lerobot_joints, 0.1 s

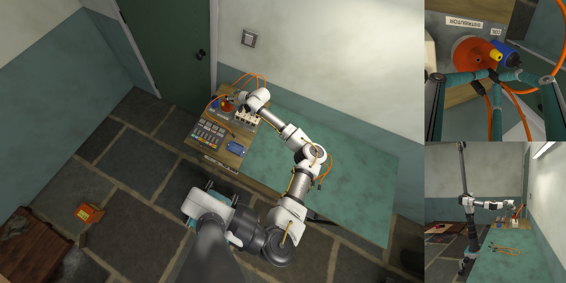R joints 82 12 -91 82 83 -44 1, 672 238 151, 20 65 -74, 28 68 67, 16, tips 0 -20 199, 9 8 196, -8 9 196. Torso joints 390. Base. Camera 38 21 1069, 32 17 -93, 47 -88 0
{"j1.pos": 81.9, "j2.pos": 11.8, "j3.pos": -90.8, "j4.pos": 82.3, "j5.pos": 83.1, "j6.pos": -43.8, "j7.pos": 0.8, "grip.pos": 9, "thumb_x.pos": 0.0, "thumb_y.pos": -19.7, "thumb_z.pos": 199.3, "index_x.pos": 9.1, "index_y.pos": 7.9, "index_z.pos": 195.9, "middle_x.pos": -7.7, "middle_y.pos": 9.0, "middle_z.pos": 195.6, "t1.pos": 390.0, "forward.pos": 0.0, "left.pos": 0.0, "turn_left.pos": 0.0}

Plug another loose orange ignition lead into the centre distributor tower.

{"j1.pos": 81.5, "j2.pos": 10.9, "j3.pos": -91.2, "j4.pos": 80.9, "j5.pos": 83.6, "j6.pos": -44.3, "j7.pos": 0.4, "grip.pos": 1, "thumb_x.pos": 0.0, "thumb_y.pos": -19.6, "thumb_z.pos": 199.3, "index_x.pos": -8.9, "index_y.pos": -2.4, "index_z.pos": 189.0, "middle_x.pos": 8.4, "middle_y.pos": -1.9, "middle_z.pos": 189.4, "t1.pos": 389.5, "forward.pos": 0.0, "left.pos": 0.1, "turn_left.pos": 0.0}
